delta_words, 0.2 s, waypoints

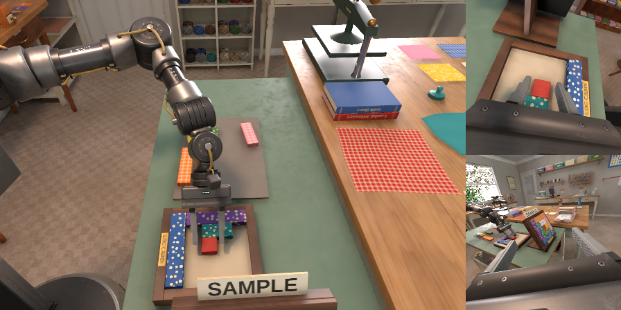R -303 389 -110, 86 7 51, 51 -12 -85, 110. L -56 618 373, 5 70 -71, -100 0 -7, 49. Base. Camera 681, 0 69 73, 100 0 0

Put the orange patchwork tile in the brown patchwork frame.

R left 1 L left 10 up 28 away 29 cw 1 B500500500
